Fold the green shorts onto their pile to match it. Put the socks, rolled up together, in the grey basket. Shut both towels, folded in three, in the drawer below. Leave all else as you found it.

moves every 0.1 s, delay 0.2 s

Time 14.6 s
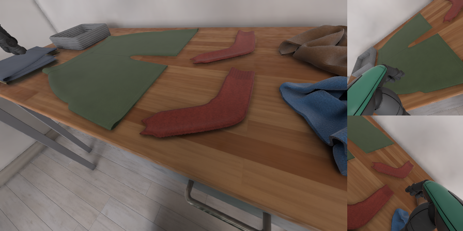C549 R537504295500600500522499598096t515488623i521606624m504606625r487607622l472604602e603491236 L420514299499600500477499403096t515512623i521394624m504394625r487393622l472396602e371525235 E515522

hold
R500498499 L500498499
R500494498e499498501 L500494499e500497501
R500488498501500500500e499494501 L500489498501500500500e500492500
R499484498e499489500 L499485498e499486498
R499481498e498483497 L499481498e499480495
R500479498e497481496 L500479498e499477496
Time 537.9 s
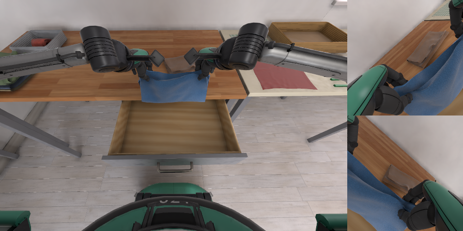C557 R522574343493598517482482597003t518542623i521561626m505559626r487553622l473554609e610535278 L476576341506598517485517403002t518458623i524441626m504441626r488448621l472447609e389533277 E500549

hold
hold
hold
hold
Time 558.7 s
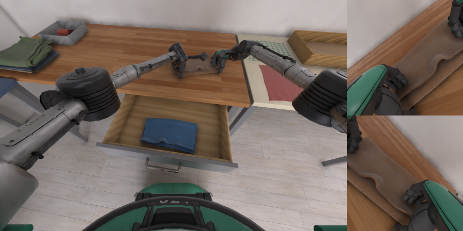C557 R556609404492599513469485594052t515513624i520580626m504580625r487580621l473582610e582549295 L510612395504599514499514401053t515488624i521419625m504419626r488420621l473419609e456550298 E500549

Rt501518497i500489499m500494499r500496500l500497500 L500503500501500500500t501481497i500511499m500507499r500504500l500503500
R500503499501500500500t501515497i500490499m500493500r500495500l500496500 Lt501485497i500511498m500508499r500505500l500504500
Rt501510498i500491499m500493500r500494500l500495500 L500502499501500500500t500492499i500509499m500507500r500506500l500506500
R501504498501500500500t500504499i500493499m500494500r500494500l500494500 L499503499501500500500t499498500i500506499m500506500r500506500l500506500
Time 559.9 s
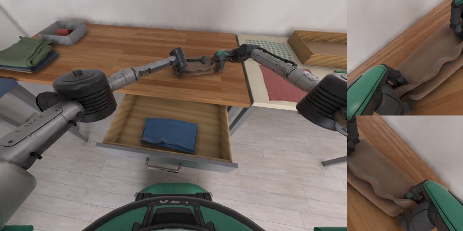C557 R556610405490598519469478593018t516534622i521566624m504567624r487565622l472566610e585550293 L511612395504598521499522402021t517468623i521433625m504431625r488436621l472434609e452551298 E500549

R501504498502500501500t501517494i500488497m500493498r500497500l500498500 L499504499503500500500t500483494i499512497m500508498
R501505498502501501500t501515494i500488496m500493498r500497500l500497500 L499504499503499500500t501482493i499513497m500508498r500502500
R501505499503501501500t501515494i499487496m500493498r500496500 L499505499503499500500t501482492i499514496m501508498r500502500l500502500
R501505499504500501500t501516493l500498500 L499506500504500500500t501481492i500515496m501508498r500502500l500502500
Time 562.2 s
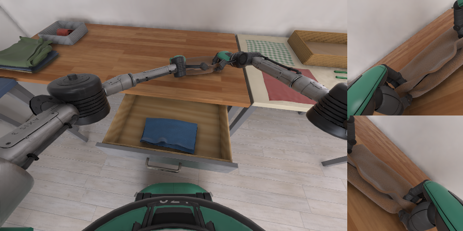C557 R556609404486594530470467590006t516541622i520561626m504561625r488557622l472557610e591552289 L511611394504594533500533406006t518459622i521438625m504439625r487445622l472443609e448553298 E500549

R501488496499501499500 L500489497t502474487l500501500
R500488496499501499500i500480492 L500488496t502473487i499520492m500511495r500502500
R500488496499501500500t503526487 L500488496499501500500
R500488496498501500500 L499489496498501500500
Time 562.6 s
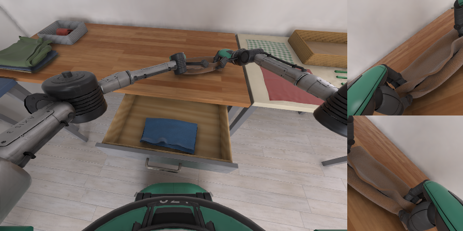C557 R556605403487595529471469590005t516541622i520561625m504560625r487556621l472556610e594550288 L511608393504595531500531405006t518460622i521439626m504440626r487445621l472444609e446552298 E500549

R500489495 L500489496m501511495l501501500
R500489494499501500500m500490496 L500489495499501500500
R500488493499501500500 L500488495499501500500
R500488493 L500489495498501500500
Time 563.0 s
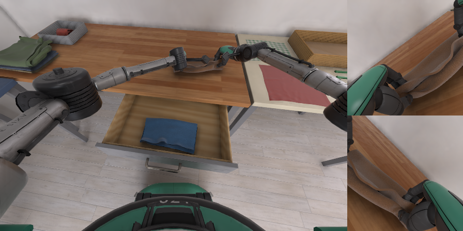C557 R557601401488595527472470591005t517540622i523560625m504560625r487556621l472556610e596548287 L510604391504595530499530405005t518460623i521439626m503440626r487446622l472445609e443551299 E500549

R500490493498500500500l500499500 L500490495
R500491493498501499500 L500491495499501500500t501472486
R500492494 L500492495499501500500
R500494495 L500494496m501511495e497494502
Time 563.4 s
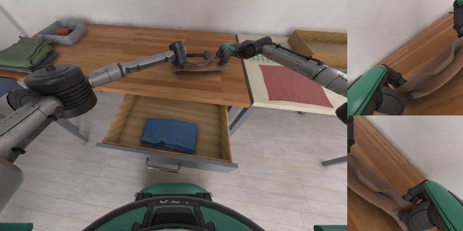C557 R557597398488596526473472592005t516540622i523560625m503560625r487555621l472556610e599546285 L511599389504596528497528404005t518460623i521439626m504440626r487447622l473445609e441549299 E500549

R500495496499500500500 L500496497499500500500
L500498499
hold
hold
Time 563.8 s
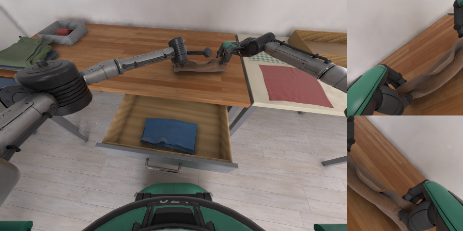C557 R557594396489596524473474593005t516540622i523560625m503560625r487555621l472555610e601544284 L510596388504596526497527404005t518460623i521439626m504440626r487447622l473445609e439547300 E500549

hold
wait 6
R499497497 L499497497
R498494495500501500500 L499494495500501500500
R498490492 L497489493500502500500
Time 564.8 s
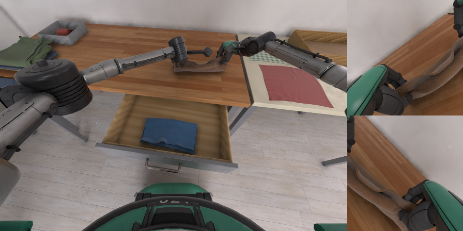C557 R557594396489596524473474593005t516540622i523560625m503560625r487555621l472555610e601544284 L511596388504596526497526404005t518460623i521439626m504440626r487447622l473445609e439547300 E500549

R497487489500502500500e509492494 L496487491
R495485486 L495485488499502500500
R494484484499502500500 L494484487499502500500
R493485483499502500500 L493484487499502500500
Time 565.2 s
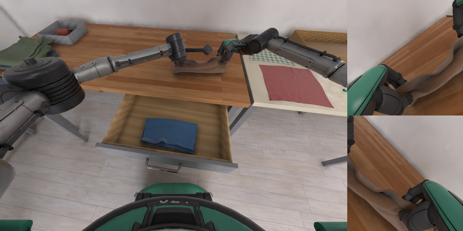C557 R555589392490596525475474593005t516540622i523560625m503560625r487555621l472555610e604542282 L509592384505596526495526404005t518460623i521439626m504440626r487447622l473445609e435546299 E500549

R492486484499502500500t503527487 L493485486499503500500
R492487484499502500500 L493487486499503500500
R491487484499502500500m501490496 L492488487499502500500
R491489483499502500500 L491489487499502501500
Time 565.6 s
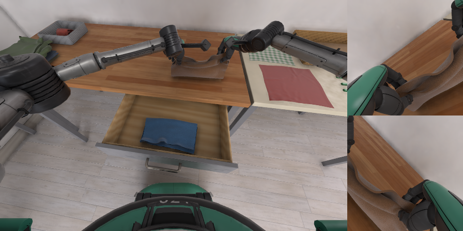C557 R553584385491597524478475594005t516540622i523560625m503560625r487555621l472555610e608540279 L506585378506597525491525404005t519460623i521439626m504441626r487447622l473445609e428543299 E500549

R490490483499502500500 L491490487499503501500
R489491483498502500500m501489495 L490491487498503500500e484493496
R489491483498503499500 L488491487498503500500e483492495
R487491482498503499500 L487491486498503500500r500501500
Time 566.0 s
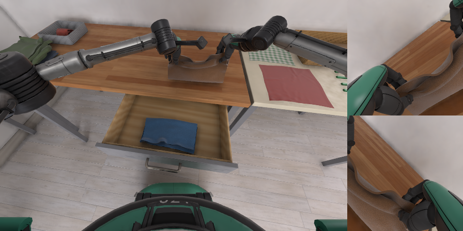C557 R548578377491597523481476595005t516540622i523560625m504560626r487555621l472555610e611538276 L502580372506597523487524404005t519460623i521439626m504441625r487447622l473445609e420541297 E500549

R486491482499503500500 L487491487498503500500
R486493482499502500500 L486493487498503500500i498521492
R486494483498502500500 L486494487498503500500
R486494483498503500500 L486495487499503501500
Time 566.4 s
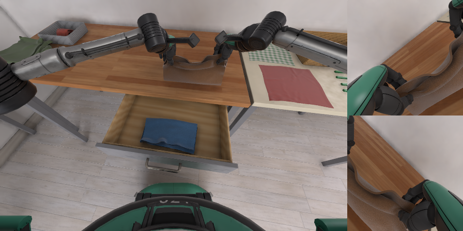C557 R543575369493597521485478596005t516540622i523560625m504560626r487555621l472555610e612538275 L496577367507598521483522404005t519460623i521439626m504441625r487448622l473445609e412539294 E500549

R485495483498503500500e499495503 L486496487499502501500i501521492m501511496l500501500
R485497482498503500500 L485497487498502500500
R485499482 L485499487498503500500
R484501481499502499500 L485501486498503500500t501471486r500501500
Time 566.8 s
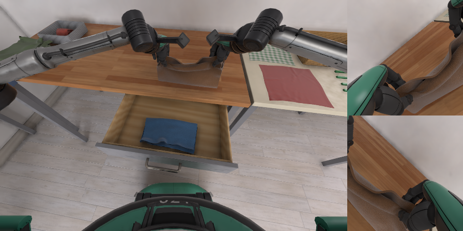C557 R537573361494598519489480598005t516540622i523560625m504560626r487555621l472555610e611536276 L490575361507598519480520404004t519460623i519440626m504442626r487448622l473446609e405538290 E500549

R484503480499503499500 L485503485499503501500i500521492e483496487
R484504480499503500500 L484504485499503500500m501511495l500501500
R484504481499502500500 L484505485498502500500
R484507481498502500500 L485507486498502500500t501470485i501522491
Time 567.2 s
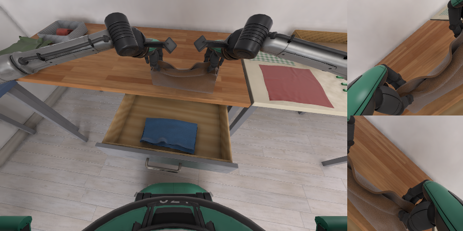C557 R531575354495598518493481598005t516540622i523560625m504560626r487555621l472555610e610537277 L485576355507598518476519405004t519460623i519440626m504442626r487449622l473446609e399538286 E500549

R485507483498503500500 L487507487499503501500m500511495
R488508486 L489508489499503501500
R491509489499502499500 L491509491498502500500r500501500
R494512491 L493512493m501511495l500501500
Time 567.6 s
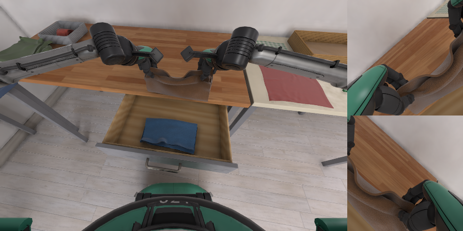C557 R524578346495599516496483599005t515540622i523560625m504560626r487555621l472555610e607539280 L478580349508599515472517406004t522461624i525441626m504443626r487449622l473447609e391539278 E500549

R494514493499501500500t504528486 L495515494499501500500
R495518495 L496518496499501501500
R497521495499501500500 L496520497
R498522496 L497522497
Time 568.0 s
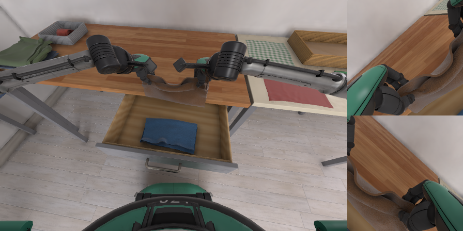C557 R521584343496599515498485599005t515540622i523560625m504560626r487555621l472555610e605542281 L475586346508599513470515406004t522461624i526441626m505443626r487450622l473448609e389541275 E500549

R498520497e499505500 L498520498500501500500
R499516499 L499516499
R500511500 L499511499
L500506499
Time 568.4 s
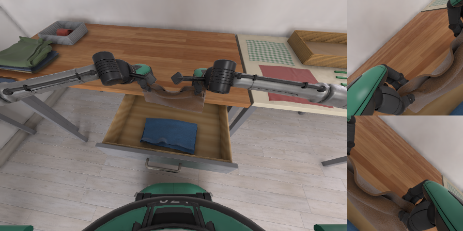C557 R521593342496599515499485599005t515540623i523560625m504560626r487555621l472555610e605545281 L475594346507599513470514406004t522461624i526441626m505443626r487450621l473448609e389544274 E500549

R500501499
hold
hold
hold
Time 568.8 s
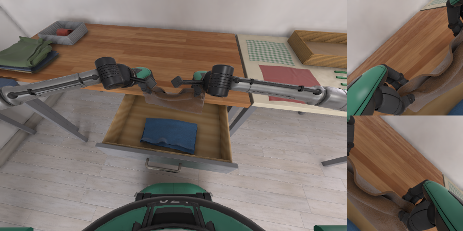C557 R521594342496599515499485599005t515540623i523560625m504560626r487555621l472555610e604546281 L474596345507599513470515406004t522461624i526441626m505443626r487450621l473448609e389544274 E500549

hold
hold
hold
hold
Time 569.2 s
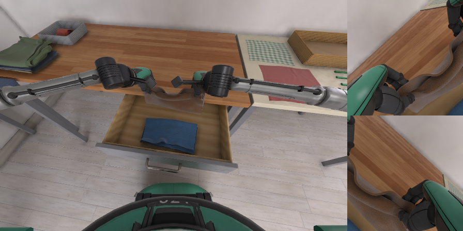C557 R521594341496599515499485599005t515540623i523560625m504560626r487555621l472555610e604546281 L475596345508599513470515406004t522461624i526441626m505443626r487450622l473448609e389544274 E500549

R500503500499500500500 L500502500499500500500
R500506500 L500505500
R500509499498500500500 L500510499499500500500m500511495e501500502
R500512498498500500500 L500513499498500501500
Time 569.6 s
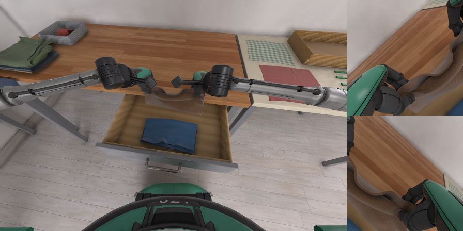C557 R521596342496599514499486599005t515540623i523560625m504560626r487555621l472555610e604546281 L475597346507599512470514406004t522461624i526441626m505443626r487450621l473448609e389545274 E500549

R500514497498500500500 L500514498498500501500t498469484
R500515497498500500500 L500515497498500500500
R500516495498500500500 L499516495498500500500
R499516492 L498516492
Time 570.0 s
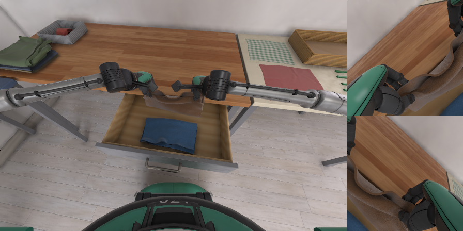C557 R521601340496599510498490599005t515540623i523559625m504560626r487555621l472555610e604548280 L474603344507599509470511405004t522461624i526441626m504444626r487450622l473448609e390545274 E500549

R498514490499500500500 L498515490499500501500
R498514488e499503499 L498514489
R498513487499500500500 L498513488499500500500
R498511487 L498512487499500500500
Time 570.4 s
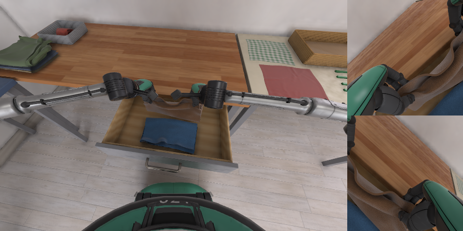C557 R520608336496600509498491600005t515540623i523559625m504560626r487555621l472555610e604551280 L474610341506600507470509405004t522461624i526441626m504444626r487450621l473448609e389548273 E500549

R498511487499500500500 L498512486
R498511486 L498511486499501501500
R498511486499500500500 L498511486
R498511486 L498510486499500500500
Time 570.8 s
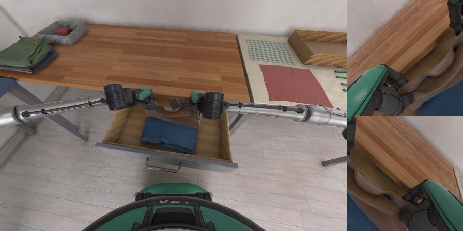C557 R519613331496600508498492600005t515540623i523559625m504560626r487555621l472555610e604553279 L473615335506600506470507405004t522461624i526441626m504444626r487450621l473448609e388550270 E500549

R498511486499500500500 L498511486t498468484
R498511486498500500500 L498512487499500500500
R498512487 L498513487498500501500
R498513488499500500500 L498513487r500501500
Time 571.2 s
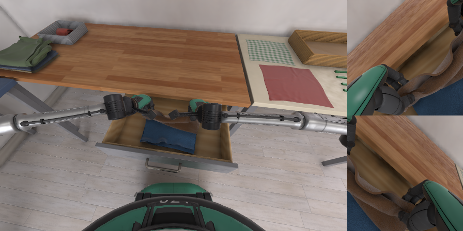C557 R518617326496600506498494600005t515540623i523559625m504560626r487555621l472555610e604555278 L472619330506600505470507405004t522461624i526441626m504444626r487450621l473448609e387551268 E500549

R498513487498500500500i497481493 L498513488
R498512488e498503500 L498513488498500500500e499501497
R498513488498500499500 L498512488e499500498
R498513488t504529486i499481492m501489496l500499500 L498513488498500501500
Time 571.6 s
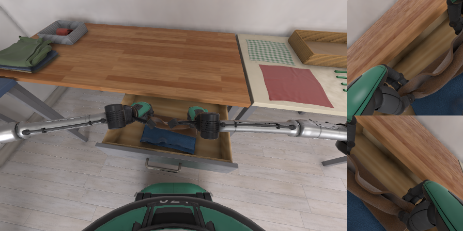C557 R518623320496600504498496600005t515539623i521559626m504559625r487555621l472555610e603558276 L471625324505600502470504405004t522461624i526441626m504444626r487451622l473448609e386553266 E500549

R498513488498500500500 L499514488
R498513489 L499513489498501501500
R499512490498500500500t504530485m500489495l500499500 L498512490
R499511491i498481492 L498511491499500500500
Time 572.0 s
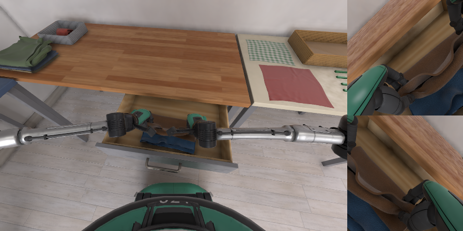C557 R517628315497600501498498600005t515539623i521558626m504559626r487555621l472554610e602560276 L471631319504600501470502405004t522461624i525441626m504444626r487451621l473448609e386554265 E500549

R499508493 L499508494499500500500
R499505495499500500500 L500505496
R500503498 L500503497
hold
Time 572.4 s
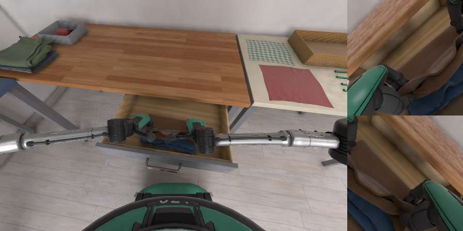C557 R516633312497600500498500600005t514539623i519558625m503558626r487555621l472554610e601563275 L470635316504600499469500405004t522461624i525441626m504444626r487451621l473448609e386556264 E500549

hold
R500499500
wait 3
R500500499
R500501498 L500500499
R499502497 L500502498
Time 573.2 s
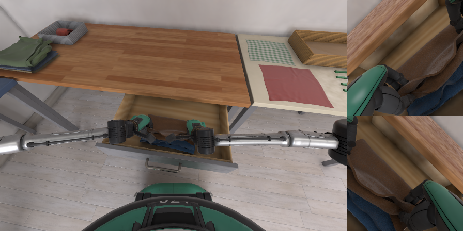C557 R516633311497600499498501600005t514539623i519558625m503558626r487555621l472554610e601563275 L470635316504600499469500405004t522461624i525441626m504444626r487451621l473448609e386556263 E500549

R499502497501500500500 L499503497
R500503497 L499503497
R500503497 L499503496500499501500
R500504498 L500504497
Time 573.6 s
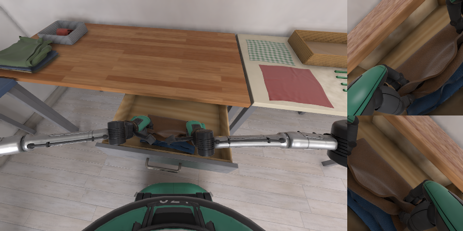C557 R516634310497600500498500600005t514539623i519558625m503558626r487555621l472554610e601564274 L470636315504600499469500405004t522461624i525441626m504444626r487451621l473448609e386556263 E500549

R499504498499500500500 L500504498499500500500
R500504498 L500504498
R500504498 L499505498
R500505498 L500505498
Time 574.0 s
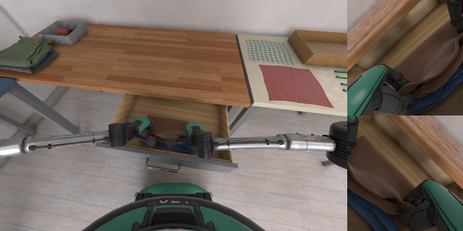C557 R516636309497600499498500600005t514539623i519558625m503558626r487555621l472554610e601564274 L470638314503600498470499405004t522461624i525441626m504444626r487451621l473448609e386557263 E500549

R500504499499500500500 L500504499499500501500
R500503500
R500502500 L500502500
hold
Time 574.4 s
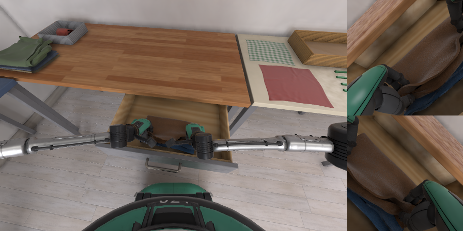C557 R516638309497600499498501600005t514539623i519558625m503558626r487555621l472554610e600565274 L470640313502600497470498405004t522461624i526441626m504444626r487451621l473448609e387558263 E500549

hold
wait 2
R500500499t505527488i501483494m501491496l500501500 L500500499t497471487i494519493m501509496r500499500l500499500
R499499498499500500500t503514495i502491497m501495498r501501500l500504500 L499499497499500500500t495484494i495512496m500504498r500495500l499496500
R499499497t502498500i502501499m500502499r501506500l500507500 L499499496t494502499i497500498m500496499r501493500l500490500
